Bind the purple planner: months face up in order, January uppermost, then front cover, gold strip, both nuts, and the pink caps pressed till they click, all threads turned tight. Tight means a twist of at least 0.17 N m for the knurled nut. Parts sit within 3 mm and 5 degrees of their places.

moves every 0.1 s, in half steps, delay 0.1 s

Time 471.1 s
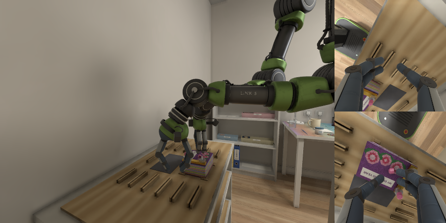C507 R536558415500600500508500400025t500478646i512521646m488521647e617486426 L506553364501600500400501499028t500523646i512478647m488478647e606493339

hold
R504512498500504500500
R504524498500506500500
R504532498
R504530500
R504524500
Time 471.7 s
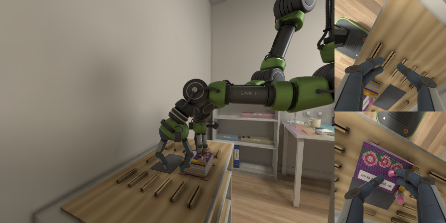C507 R536562415500600500506500400025t500478646i512521646m488521647e616485426 L506553364501600500400501499028t500523646i512478647m488478647e606493339

R504516500
R503508501
R503504501
hold
hold
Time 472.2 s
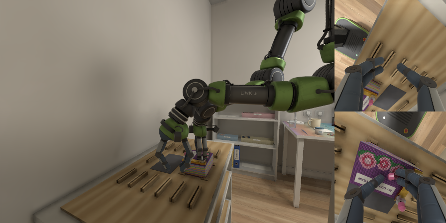C507 R536565415500600500506500400025t500478646i512521646m488521647e615485425 L506553364500600500400500499028t500523646i512478647m488478647e606493339

hold
Rt500505500i500496500m500495500
hold
Rt500505500i500496500m500495500
Rt500505500i500496500m500495500
Rt500505500i500496500m500495500
Rt500505500i500496500m500495500
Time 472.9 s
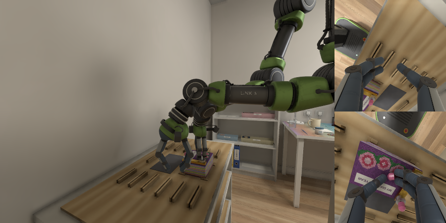C507 R536565415500600500506500400015t500484646i512516646m488515647e615485425 L506553364501600500400501499028t500523646i512478647m488478647e606493339

Rt500503500i500495500m500494500
Rt500502499i500499500m500498499
Rt500505498i500497499m500497498
hold
Rt500506498i500496499m500495499
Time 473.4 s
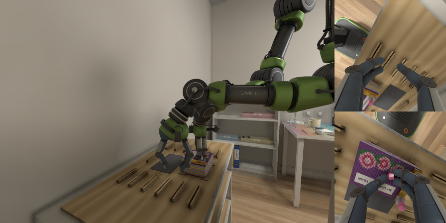C507 R536565415500600500506500400009t500487646i512514647m488512647e615485425 L506553364501600500400501499028t500523646i512478647m488478647e606493339

Rm500495499
hold
hold
hold
Rt500504499m500497499
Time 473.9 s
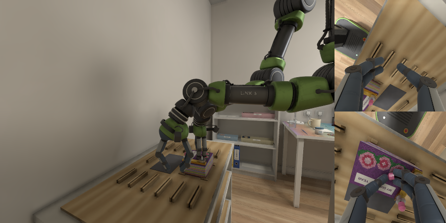C507 R536565415500600500506500400008t500488646i512514647m488512647e615485425 L506553364501600500400501499028t500523646i512478647m488478647e606493339

hold
hold
R503494501
R503488501
R502478505
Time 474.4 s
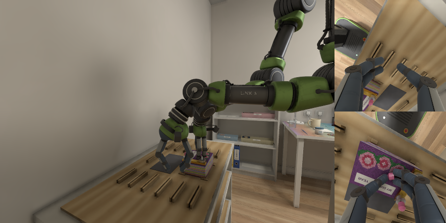C507 R536565415500600500506500400008t500487646i512514647m488512647e615485425 L506553364501600500400501499028t500523646i512478647m488478647e606493339

R500472513500502500500
R494472529500510500500
R487478548500518500500
R479486565500528500500 L503498501
R475494575500532500500i500495498m500498499
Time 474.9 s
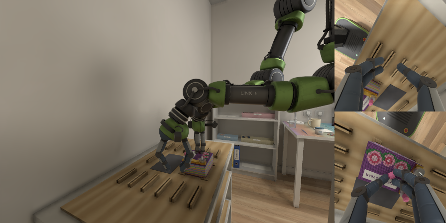C507 R535560419500600500501500400006t500489646i512514647m488509646e615485427 L506553364500600500400500499028t500523646i512478647m488478647e606493339

R475498580500536500500
R473498581500536500500
R475500580500536500500
R475500580501534502500
R480506577501530502500
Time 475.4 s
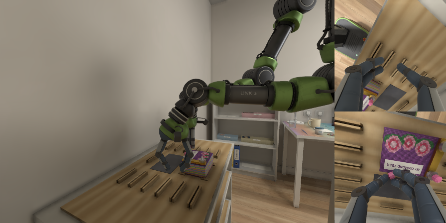C507 R529560435501600500476500403005t500489646i512514647m488508645e607482432 L506553364501600500400501499028t500523646i512478647m488478647e606493339

R483508574500526500500
R484510571500524500500t500504499i500495498
R485510564502522499500
R491508548503516501500
R495504528500510500500i500494498
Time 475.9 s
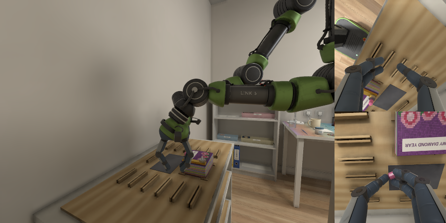C507 R525562451501600500456500410005t500489646i512514647m488508645e598477437 L506553364500600500400500499028t500523646i512478647m488478647e607493339

hold
hold
hold
hold
R503508501e497508499 L503508501e498510501
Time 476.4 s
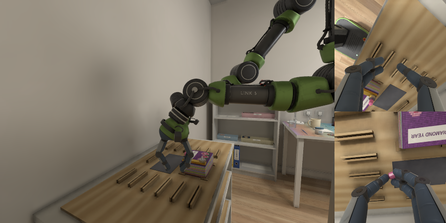C507 R524563455501600499452500412005t500489646i512514647m488508645e595475439 L506553364500600500400500499028t500523646i512478647m488478647e607493339

R503526501e497526499 L503526501e498528501
R503544501e497542499 L503544501e498544501
R503550501e497550499 L502550499e498552501
R502546499e500550500 L502546499e498550501
R502532499e500536500 L502532499e498536501
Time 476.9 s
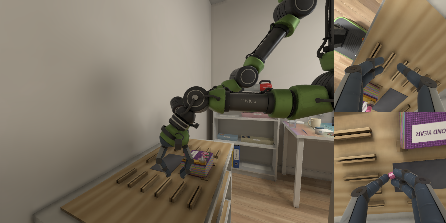C507 R524569455501600500453500412005t500489646i512514647m488508645e595481439 L506559364501600500400501499028t500523646i512478647m488478647e607499339

hold
L503502501
R503498501
hold
hold
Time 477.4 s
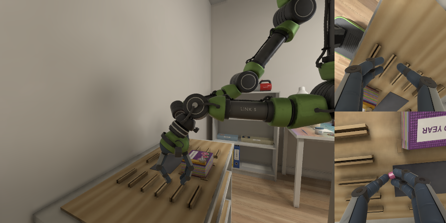C507 R524573455501600500452500412005t500489646i512514647m488508645e595485439 L506563364501600500400501499028t500523646i512478647m488478647e607503339

hold
R503500501501504502500
R503502501499508503500
R505508502497516503500
R504512505495524504500
R505514506494528505500
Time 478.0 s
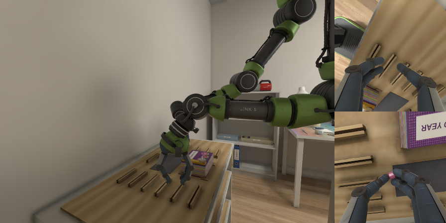C507 R524574455499600499447499415005t500489646i512514647m488508645e595485439 L506563364500600500400500499028t500523646i512478647m488478647e607503339

R505512506494530505500
R504512505494524505500
R503512503495516504500
R503512501
R503512501
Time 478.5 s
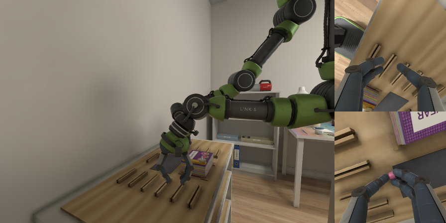C507 R524577456495600495433493426005t500489646i512514647m488508645e593484441 L506563364501600500400501499028t500523646i512478647m488478647e607503339

R502510499
R504508498
R502504499
Rt500502499i500495498
Rt500501500i500498500
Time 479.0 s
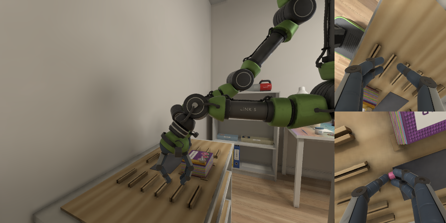C507 R524579456495600495433493426005t500489646i512514647m488508645e592483442 L506563364501600500400501499028t500523646i512478647m488478647e607503339

Rt500499500i500501500m500501500
Rt500498500i500502500m500503500
Rt500496500i500504500m500504500
Rt500495500i500505500m500505500
Rt500487500i500511500m500511501
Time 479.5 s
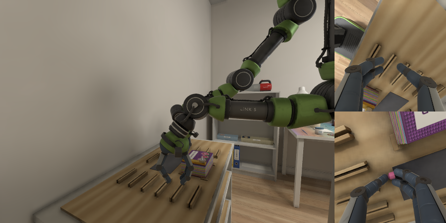C507 R524579456495600495433493426009t500487646i512517647m488511645e592482442 L506563364501600500400501499028t500523646i512478647m488478647e607503339

Rt500486500i500509500m500510501
Rt500487500i500504500m500508501
Ri500498500
hold
hold
